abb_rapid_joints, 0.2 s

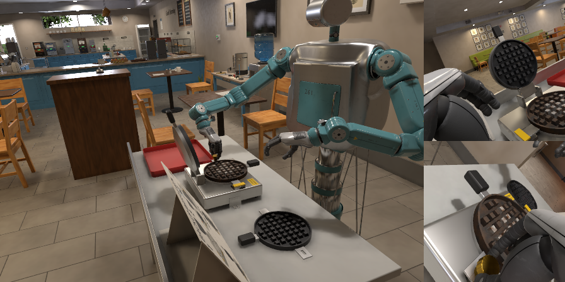R joints 39 41 -32 72 86 -82 -80, 467 -288 105, 1 0 -100, 3 100 0, 12, tips 17 28 124, 17 66 125, 7 44 64. L joints 20 38 -33 119 51 -41 18, 442 69 219, 12 -58 -81, -81 42 -42, 56, tips 15 -11 125, 21 -82 126, 4 -83 125. Torso joints 399. Base. Camera 1176 737 652, -52 -77 -35, -81 58 -6
T_ROB_R: MoveAbsJ [39.0,40.6,-32.5,72.5,85.5,-82.5,-79.8], vmax, fine, tool0;
T_ROB_R: g_MoveTo 11.7;
T_ROB_R: Set_thumb [16.5,28.1,123.7];
T_ROB_R: Set_index [16.7,65.8,125.0];
T_ROB_R: Set_middle [6.5,43.9,64.1];
T_ROB_L: MoveAbsJ [20.1,37.8,-33.1,118.6,51.4,-40.6,17.6], vmax, fine, tool0;
T_ROB_L: g_MoveTo 56.1;
T_ROB_L: Set_thumb [15.1,-11.4,124.6];
T_ROB_L: Set_index [21.1,-82.3,125.7];
T_ROB_L: Set_middle [4.2,-82.8,125.3];
Set_torso [398.6];
Set_base [0.0,0.0,0.0];

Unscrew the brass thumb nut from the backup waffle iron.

T_ROB_R: MoveAbsJ [51.2,33.1,-40.8,54.8,84.8,-98.4,-107.9], vmax, fine, tool0;
T_ROB_R: g_MoveTo 0.0;
T_ROB_R: Set_thumb [17.0,50.8,116.0];
T_ROB_R: Set_index [18.8,42.8,116.2];
T_ROB_R: Set_middle [6.5,44.4,63.2];
T_ROB_L: MoveAbsJ [20.2,37.8,-33.1,118.5,51.6,-40.6,17.5], vmax, fine, tool0;
T_ROB_L: g_MoveTo 56.2;
T_ROB_L: Set_thumb [15.2,-11.0,124.6];
T_ROB_L: Set_index [21.1,-82.5,125.7];
T_ROB_L: Set_middle [4.2,-82.7,125.4];
